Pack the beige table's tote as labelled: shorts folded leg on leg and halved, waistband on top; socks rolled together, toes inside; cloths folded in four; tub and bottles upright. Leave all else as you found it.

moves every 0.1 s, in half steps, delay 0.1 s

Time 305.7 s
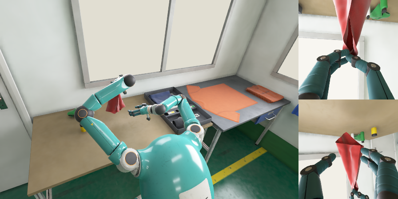C533 R482677485425541552443500418061t500460645i512539647m488539647e568668512 L452630500452547574416500446000t500503641i512494644m488493645e428634414

R466500490504516505500 L491500521502490499500
R478500494502510503500 L494500512502494499500t500486492
R490500497
L498500501
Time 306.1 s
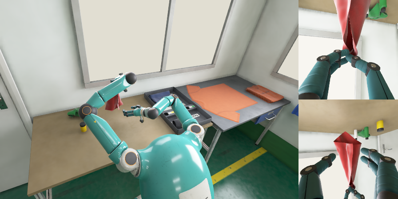C533 R475677483430537561435500424061t500460645i512539647m488539647e558667509 L450630504447547571420500440000t500503641i512494644m488493645e430633417

hold
hold
hold
hold
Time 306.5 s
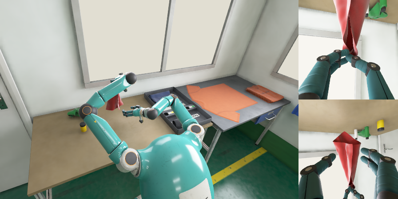C533 R475677483430537561435500424061t500460645i512539647m488539647e558667509 L450630504447547571420500440000t500503641i512494644m488493645e430634417

hold
hold
hold
hold
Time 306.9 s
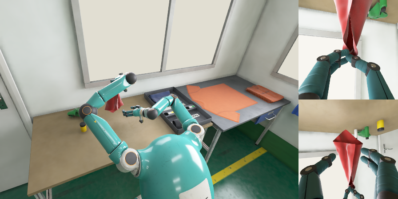C533 R475677483430537561435500424061t500460645i512539647m488539647e558667509 L450630504447547571420500440000t500503641i512494644m488493645e430634417

hold
hold
hold
hold
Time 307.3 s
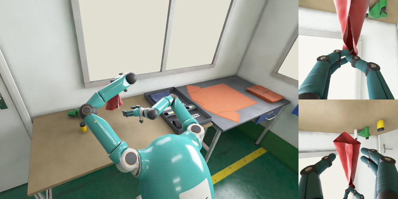C533 R475677483430537561435500424061t500460645i512539647m488539647e558667509 L450630504447547571420500440000t500503641i512494644m488493645e430634417

hold
hold
hold
hold
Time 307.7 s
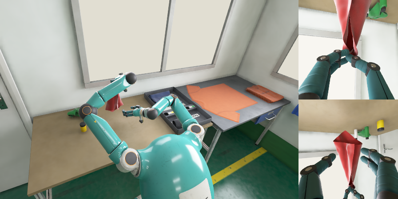C533 R475677483430537561435500424061t500460645i512539647m488539647e558667509 L450630504447547571420500440000t500503641i512494644m488493645e430634417

hold
hold
hold
hold
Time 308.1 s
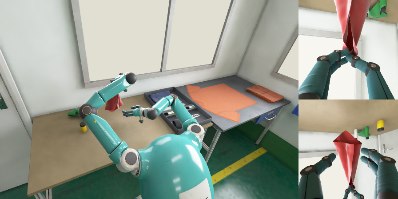C533 R475677483430537561435500424061t500460645i512539647m488539647e558667509 L450630504447547571420500440000t500503641i512494644m488493645e430634417

hold
hold
hold
hold
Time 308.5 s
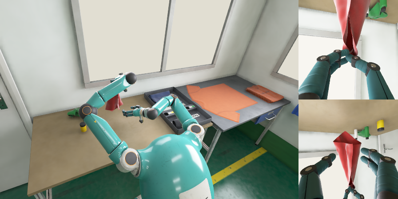C533 R475677483430537561435500424061t500460645i512539647m488539647e558667509 L450630504447547571420500440000t500503641i512494644m488493645e430634417

hold
hold
hold
hold
hold
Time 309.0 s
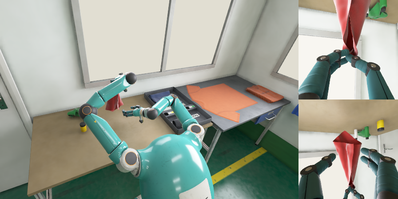C533 R475677483430537561435500424061t500460645i512539647m488539647e558667509 L450630504447547571420500440000t500503641i512494644m488493645e430634417

hold
hold
R491500494500506500500e481488491
R480500490500512500500t500504500i500497500m500497500e466474480
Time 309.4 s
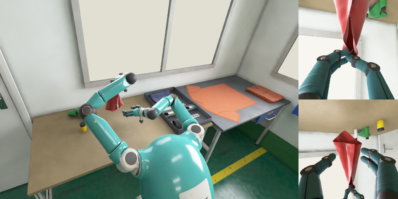C533 R475677483430537561434500425061t500460645i512538647m488539647e556666508 L450630504447547571420500440000t500503641i512494644m488493645e430633417

R472498486500518500500t500503500e450460465
R469500485499524498500t500506499i500495499m500495499e441458456
R468500486499526498500t500503500i500497500m500497500e443456453
R470500490502524499500t500505499i500496499m500496499e451460454
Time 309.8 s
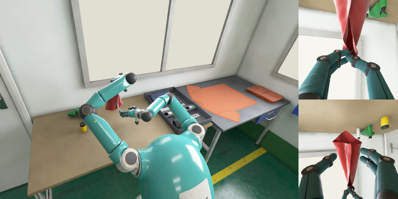C533 R469677481441538571423500436054t500464645i512535646m488535646e545657499 L450630504447547571420500440000t500503641i512494644m488493645e430633417

R475498496502524499500t500512498i500491499m500491499e457460452
R477500499500526500500t500501500i500499500m500499500e464462454
R480500503500526500500t500505500i500495500m500495500e468468456
R482500506500524500500t500498502i500499501m500499501e472472458
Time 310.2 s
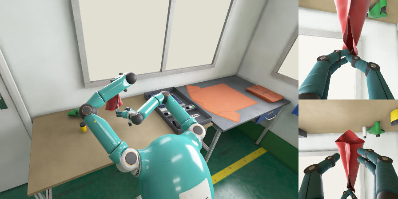C533 R463677481458538582411501454043t500470644i512530646m488530646e536649489 L450630504447547571420500440000t500503641i512494644m488493645e430634417

R483500510500524500500t500502500i500498500m500498500e476474461
R483502515500524500500t500501501i500498501m500498501e479476461
R484508529500518500500t500502500i500498500m500498500e489480475 Le503494498
R484512539500510500500t500509498i500492498m500493498e501486492
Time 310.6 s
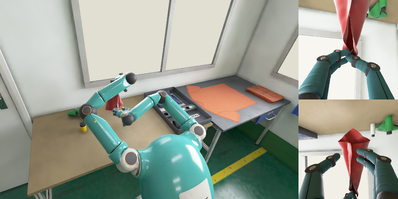C533 R460677484471537588405500469039t500472645i512528647m488528647e532644482 L450630504447547571420500440000t500503641i512494644m488493645e430633417

R487514537t500501500i500498500m500498500e505496504
R493510525t500508498i500493499m500493499
R497506512t500499501i500499501m500499501
Rt500505499i500496499m500497499
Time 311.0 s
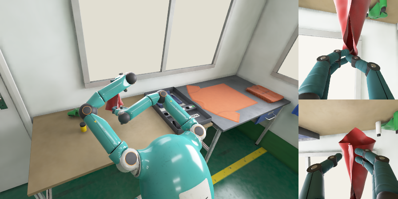C533 R458679490474538589404501472028t500478644i512523646m488523646e532644482 L450630504447547571420500440000t500503641i512494644m488493645e430633416

Rt500511497i500491498m500492498
Rt500498501i500501500m500500501
R501500502i500503501m500502501
R498502507
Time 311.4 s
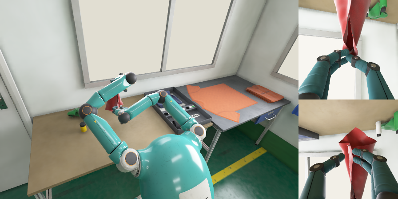C533 R458679491474537589404500471020t500482644i512518645m488519646e532644482 L450630504447547571420500440000t500503641i512494644m488493645e430633416

R495506511
R495506514
R493506515
R493506515
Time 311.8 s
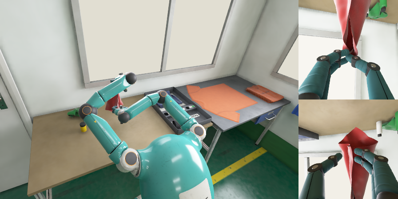C533 R457681494474538589404500472029t500476645i512523646m488523646e533645483 L450630504447547571420500440000t500503641i512494644m488493645e430633416

R493506515
R495506514500498503500
R495506514
R497504510500500500500
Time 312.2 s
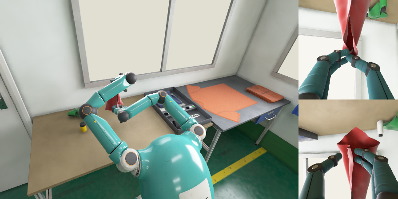C533 R456682497472537589404499471029t500476645i512523646m488523646e533646485 L450630504447547571420500440000t500503641i512494644m488493645e430633416

R500502503
L500500500
Rt500503500i500497500m500497500
Rt500505499i500497499m500497499
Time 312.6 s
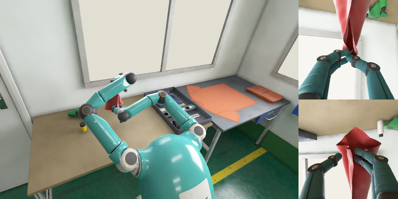C533 R456682497473537589404500471029t500476645i512523646m488523646e533646485 L450630504447547571420500440000t500503641i512494644m488493645e430633416

Rt500502500i500498500m500497500
Rt500505498i500496499m500496499
Rt500502501i500498501m500498501
Rt500503500i500498500m500498500
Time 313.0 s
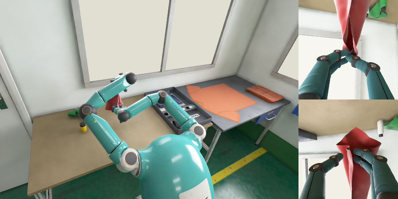C533 R456682497473537589404500471021t500481644i512519646m488519646e533646485 L450630504447547571420500440000t500503641i512494644m488493645e430633416

Rt500510497i500493498m500492498
Rt500502500i500498500m500498500
Rt500507498i500494499m500494499
Rt500496502i500502501m500502501
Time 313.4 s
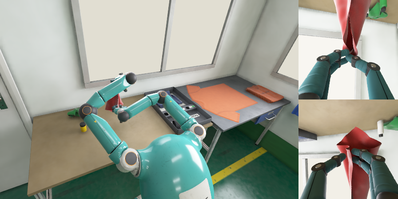C533 R456682497473537589404500471010t500487644i512514645m488514645e533646485 L450630504447547571420500440000t500503641i512494644m488493645e430633416

Rt500505499i500496499m500496499
Rt500498502i500500501m500500501
Rt500503499i500497499m500497499
Rt500497501i500501501m500501501
Rt500501501i500498501m500498501
Rt500501500i500500501m500500501
Rt500509497i500494498m500494498
Rt500502499i500498499m500498499
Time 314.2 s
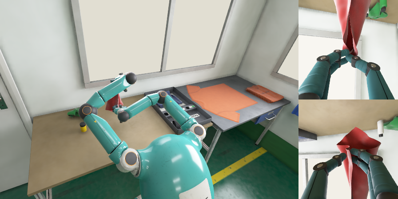C533 R456682497473537589404500471005t500489644i512512646m488512646e533646485 L450630504447547571420500440000t500503641i512494644m488493645e430633416

Rt500506498i500494498m500494498
Rt500500502i500498501m500498501
hold
Rt500500502i500499501m500498501
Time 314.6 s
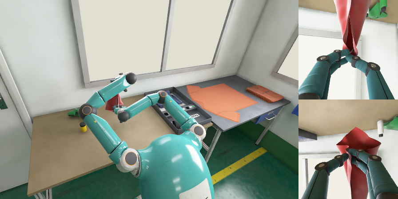C533 R456682497473537589404500471000t500492644i512508646m488508646e533646485 L450630504447547571420500440000t500503641i512494644m488493645e430633416

Rt500503501i500497501m500497501
Ri500496501m500496501
Rt500504500i500496500m500496500
Rt500505500i500494500m500494500
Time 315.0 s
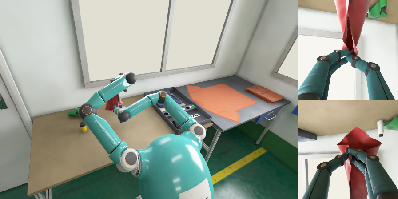C533 R456682497473537589404500471000t500494646i512506647m488506648e533646485 L450630504447547571420500440000t500503641i512494644m488493645e430633416

Rt500505498i500496498m500495498
Rt500514492i500488494m500487494
Rt500524486i500481490m500480489
Rt500526484i500479489m500478488
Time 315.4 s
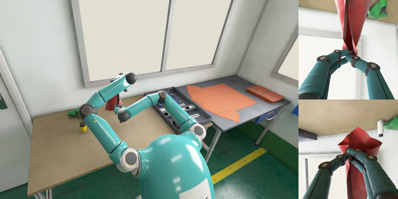C533 R456682497473537589404500471000t500496645i512503646m488504647e533646485 L450630504447547571420500440000t500503641i512494644m488493645e430633416

Rt500525485
Rm500479489
hold
hold
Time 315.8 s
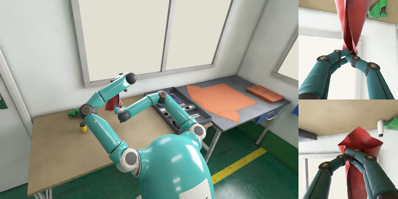C533 R456682497473537589404500471000t500496645i512502646m488504647e533646485 L450630504447547571420500440000t500503641i512494644m488493645e430633416

hold
hold
hold
hold
